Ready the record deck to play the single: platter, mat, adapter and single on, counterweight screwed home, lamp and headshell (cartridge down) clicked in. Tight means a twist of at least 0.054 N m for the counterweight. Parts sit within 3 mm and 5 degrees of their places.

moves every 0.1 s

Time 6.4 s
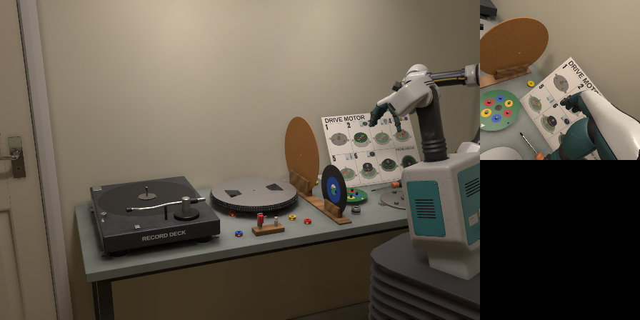C517 R637615723500600500433500574096t515488623i521606624m504606625r487607622l472604602e711561649

R500498498
R500496498
R500491498e502495501
R501485498501500500500e502488501
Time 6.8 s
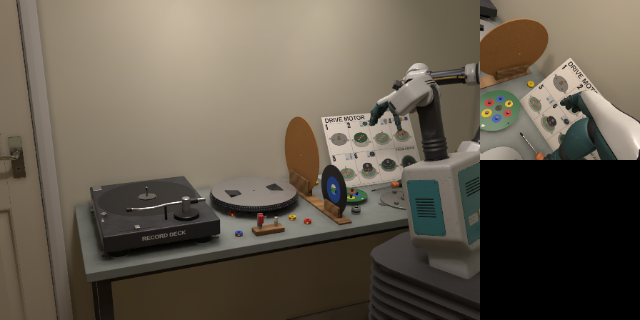C517 R637613723500600500433500574096t515488623i521606624m504606625r487607622l472604602e711560648

R501479497e503481500
R500477497e500476500
R499473498e497471498
R499471499500500500500e495470497
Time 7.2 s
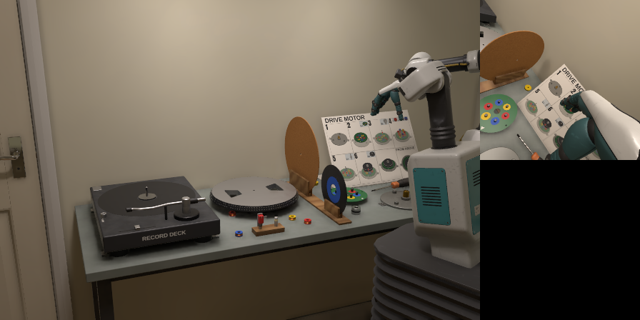C517 R637602722500600501433499574096t515488623i521606624m504606625r487607622l472604602e710549646

R500474498e499474499
R502473497501500501500e504477498
R504468495502500502500e509479495
R505467493502500502500e510480494
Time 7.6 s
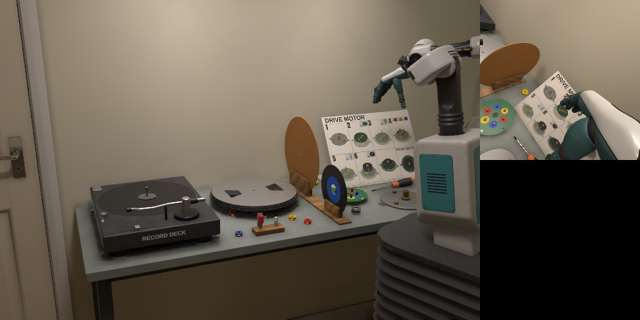C517 R639590721498600502433497574096t515488623i521606624m504606625r487607622l472604602e710538644

R505467492502500502500e510480493
R504468493502500502500e510480494
R504468493502500502500e511480494
R505467493502500502500e511480494
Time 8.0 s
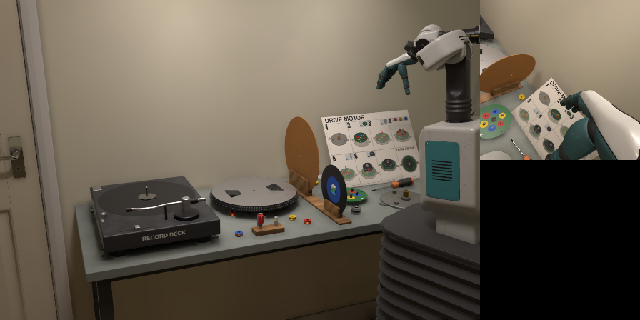C517 R641577719495600505433493574096t515488623i521606624m504606625r487607622l472604602e714529640

R505466493502500501500e510480493
R505466493502500501500e510479493
R504468493502500501500e510480494
R503469493502500502500e510481495
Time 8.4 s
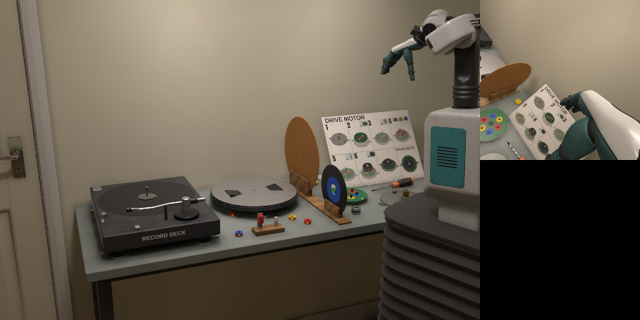C517 R643564717493599508434490574096t515488623i521606624m504606625r487607622l472604602e717519636

R503470494e509481496
R503471494501500501500e509481496
R503470495502500501500e509481496
R503470495e508481496
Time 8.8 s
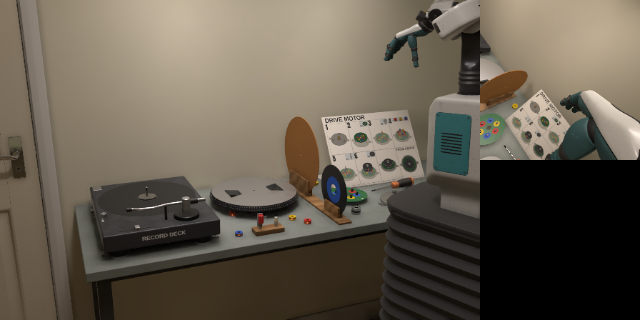C517 R645552715491599510434486574096t515488623i521606624m504606625r487607622l472604602e719510633

R502471495501500501500e508481497
R501474496501500501500e508482499
R501479497e510484503
R500488498e509491504
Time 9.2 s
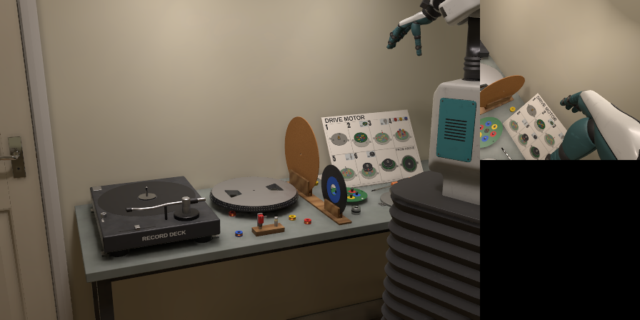C517 R646542713490599511434485574096t515488623i521606624m504606625r487607622l472604602e722501632

R499494498
R498499499
hold
hold
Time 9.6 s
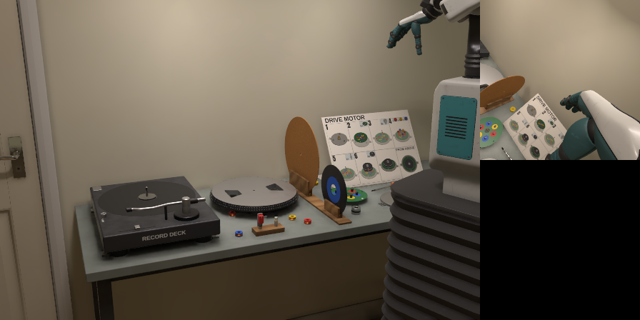C517 R646542713490599511434485574096t515488623i521606624m504606625r487607622l472604602e722500632

hold
hold
Rt500497499i500504498m500502499
Rt499489495i500513494m500508496r500505498l500502499
Rt499482489i500520487m500513491r500510494l499507495
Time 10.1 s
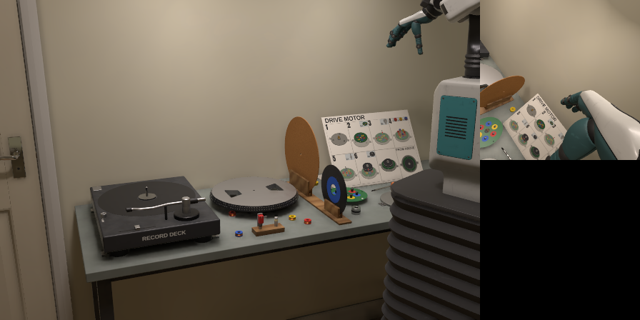C517 R646542713490599511434485574096t514482621i521612622m504611623r487609621l472605602e722500632

Rt502480486i500521485m500516489r500518488l499514489
Rt502485488i500514489m500516488r500519486l498516486
Ri500507493m500512491l499512489
Rt498497496m500507494r500507493
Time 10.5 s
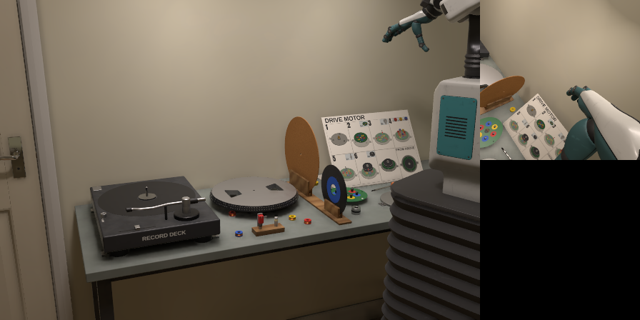C517 R646542713490599511434485574096t516464607i521629608m504629610r487629606l470621588e722500632

Rr500503497l499505494
Rt499500499
R499498499
R501500499500499500500
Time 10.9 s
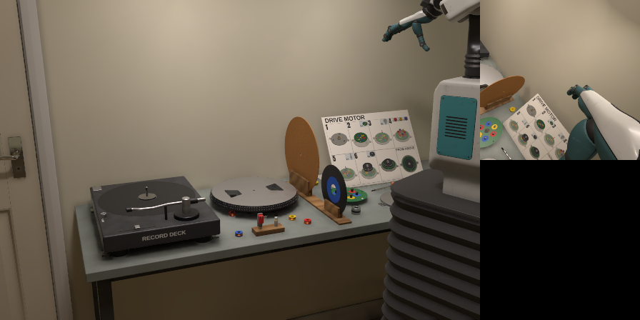C517 R646542713490599511434485573096t515464606i521630607m504630608r487631604l469625583e722500632

R503502499499498499500
R506505500499497499500
R507506500498496499500
R509509500498494498500
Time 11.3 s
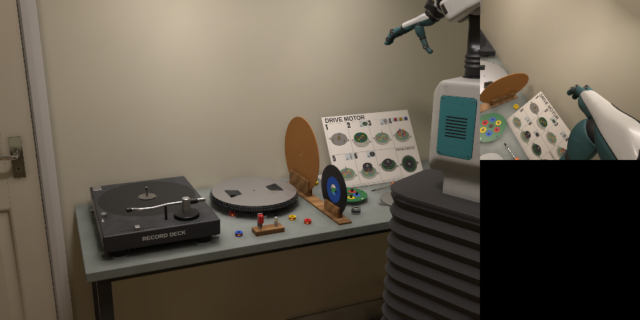C517 R649545713491599508430488570096t515464606i521630607m504630608r487631604l469625583e727504635

R510510499498493497500
R510513499497492497500
R510515499497490497500
R510517499498489497500
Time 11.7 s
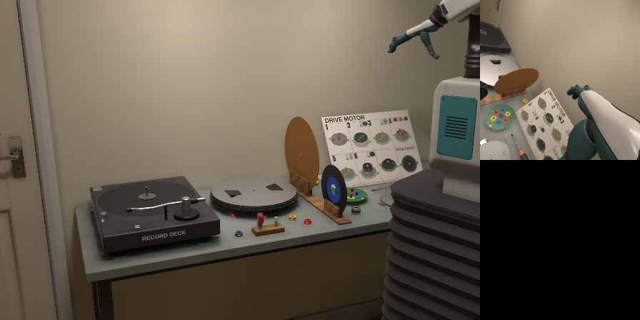C517 R654552713494600503421493561096t515464606i521630607m504630608r487631604l469625583e734513642

R509519498498488497500
R508520498498487498500
R506521498498485498500
R504523497498484498500
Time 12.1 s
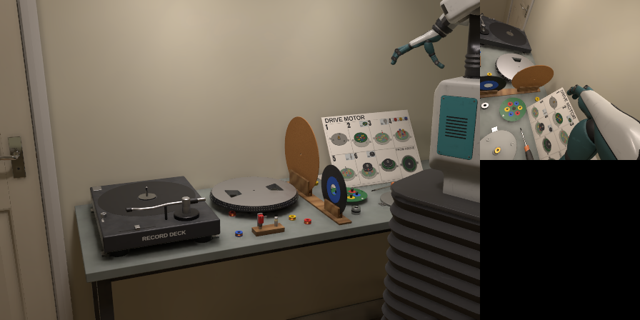C517 R658561712496600500410497544096t515464606i521630607m504630608r487631604l469625583e742530653

R502523497499484497500
R499522496499483498500
R497521496500483498500
R495521496500483499500e494543523
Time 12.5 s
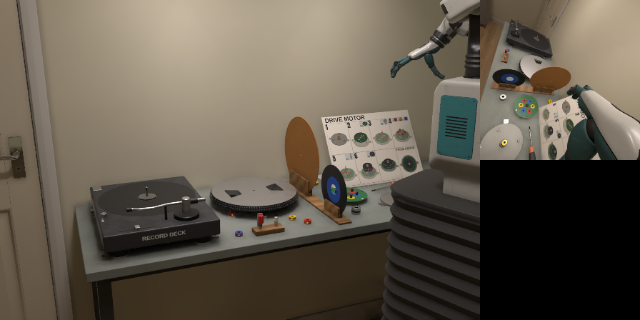C517 R658571711499600498402499520096t515464606i521630607m504630608r487631604l469625583e743548663

R493519496501483499500e491544521
R492518496501483500500e489541520
R491515496501484500500e488537518
R490514496502485500500e486533516
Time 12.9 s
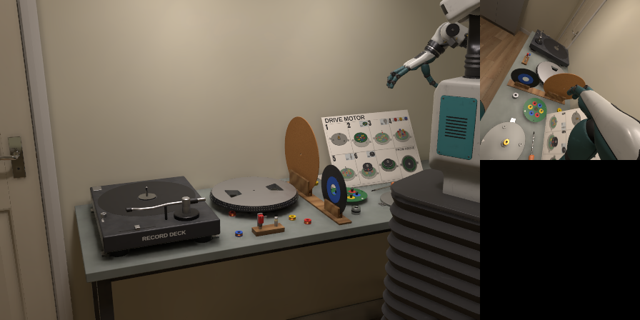C517 R656579710499600499400499496096t515464606i521630607m504630608r487631604l469625583e738565671

R490511496502487500500e486528513
R490511495502488500500e486525511
R491508496502489500500
R493506496501491500500
